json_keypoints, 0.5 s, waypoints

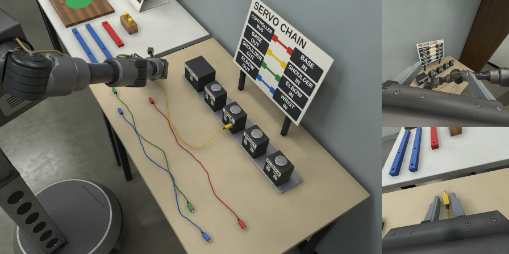R 640 10 18, 20 74 -64, 97 -26 0, 26. L 401 38 653, 41 -87 -29, -91 -41 -5, 110. Camera -145 -1010 1199, 46 42 -78, 68 -73 0
{"right": {"points": [615.9, -79.2, 95.4, 617.9, 15.5, 18.4, 662.1, 3.6, 18.4]}, "left": {"points": [351.8, 142.3, 687.7, 341.7, 11.7, 649.4, 460.0, 65.2, 656.4]}}

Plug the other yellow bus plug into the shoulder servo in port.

{"right": {"points": [616.0, -80.1, 95.2, 629.0, 11.6, 18.1, 651.2, 5.6, 18.1]}, "left": {"points": [351.6, 142.3, 687.8, 341.6, 11.7, 649.4, 459.8, 65.3, 656.5]}}
